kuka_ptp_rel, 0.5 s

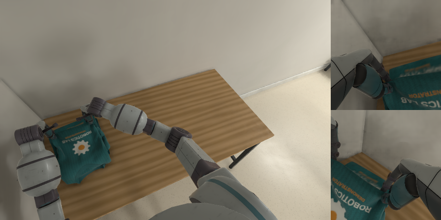R joints 57 18 -45 82 29 -71 43, 831 -1 171, 0 20 -98, 100 3 1, 0, tips 20 48 152, 31 67 154, 5 65 155. L joints 47 12 -12 83 10 -80 21, 852 211 175, 2 -8 -100, -99 -15 -1, 2, tips 24 -44 154, 31 -67 155, 6 -67 153. Torso joints 559. Base. Camera 107 -27 1080, 47 -37 -81, -58 -81 3

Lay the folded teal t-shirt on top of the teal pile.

R: PTP_REL {A1 0.39, A2 -0.54, A3 -0.02, A4 -1.95, A5 0.35, A6 0.76, A7 -0.85}
L: PTP_REL {A1 0.75, A2 -0.27, A3 -0.08, A4 -2.03, A5 0.23, A6 0.52, A7 -0.33}
L: GRIP(0.0)
